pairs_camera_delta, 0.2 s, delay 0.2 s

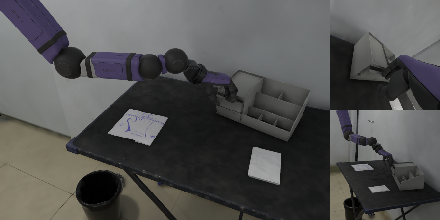R 201 -36 903, 34 81 48, 91 -42 6, 25, tips 15 27 122, 20 66 122, 4 68 123, -13 68 120, -27 70 108. Base. Camera 1352, 0 -82 -57

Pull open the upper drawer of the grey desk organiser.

position x=-5 y=+5 z=+1 rotation rx=-0.2 ry=-0.4 rz=+0.6 grip=-3 thumb thumb_x=+0 thumb_y=+0 thumb_z=+0 index index_x=+1 index_y=-5 index_z=-1 middle middle_x=+0 middle_y=+0 middle_z=+0 ring ring_x=+0 ring_y=+0 ring_z=+0 little little_x=+0 little_y=+0 little_z=+0 | base forward=+0 left=+0 turn_left=+0.0
